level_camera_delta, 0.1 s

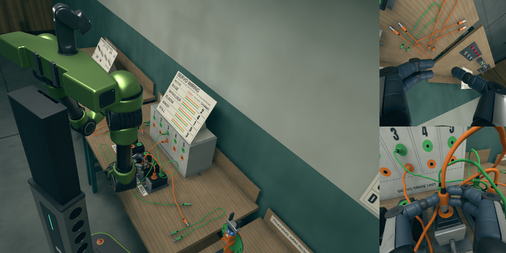R -125 1236 1292, 91 13 40, 39 3 -92, 10, tips 0 -12 126, 12 15 130, -12 15 130. L -401 1015 1657, -14 85 51, -93 -29 24, 30, tips 0 24 129, 12 -23 131, -12 -23 131. Base. Camera 1359, 7 59 81, 99 -11 0

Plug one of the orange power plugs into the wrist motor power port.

R503502501500500500490t500512493i500486491m500487492 L500500500500500500501t500500500i500500500m500500500 B500500500
